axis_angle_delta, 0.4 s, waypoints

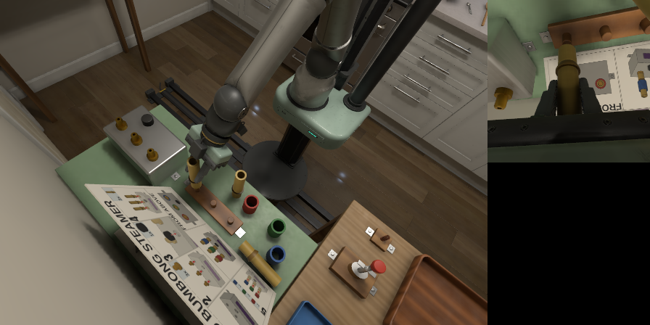R 591 -13 127, 49 -5 -87, 10 100 0, 29. Camera 759 230 713, -42 -26 -87, -68 73 11

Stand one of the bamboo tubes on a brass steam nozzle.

position: 0.9 -6.6 8.2; rotation: 0.99 0.11 -0.08 0.3; gripper: 0.0
